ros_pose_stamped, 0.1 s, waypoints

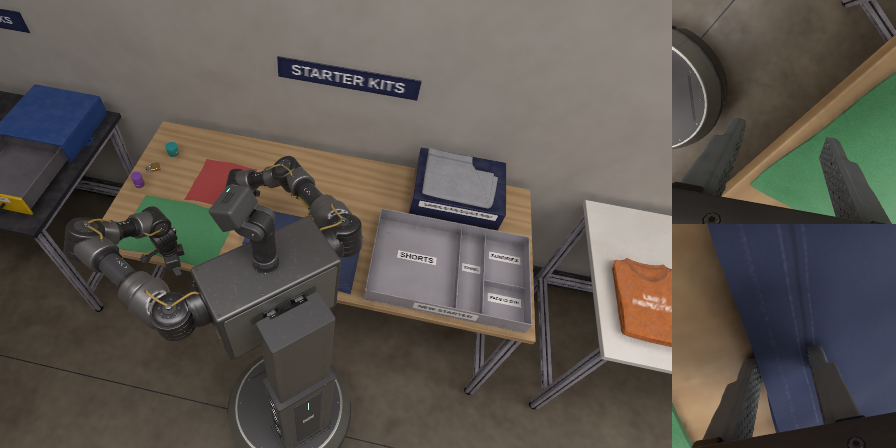R 562 -147 16, -7 -9 -99, -67 -74 11, 37. L 489 193 102, 7 -2 -100, 98 -17 7, 60. Base. Camera -574 223 1681, 48 -33 -81, -52 -85 5
right_pose: {position: {x: 0.5618, y: -0.1470, z: 0.0156}, orientation: {x: 0.931, y: -0.360, z: -0.019, w: 0.053}}
right_gripper: {position: 0.0375}
left_pose: {position: {x: 0.4893, y: 0.1925, z: 0.1023}, orientation: {x: 0.765, y: 0.643, z: 0.022, w: 0.029}}
left_gripper: {position: 0.0597}
base: {forward: 0.0000, left: 0.0000, turn_left: 0.000}

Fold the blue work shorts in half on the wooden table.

right_pose: {position: {x: 0.5592, y: -0.1490, z: 0.0139}, orientation: {x: 0.931, y: -0.359, z: -0.019, w: 0.053}}
right_gripper: {position: 0.0296}
left_pose: {position: {x: 0.4897, y: 0.1921, z: 0.1024}, orientation: {x: 0.765, y: 0.643, z: 0.025, w: 0.029}}
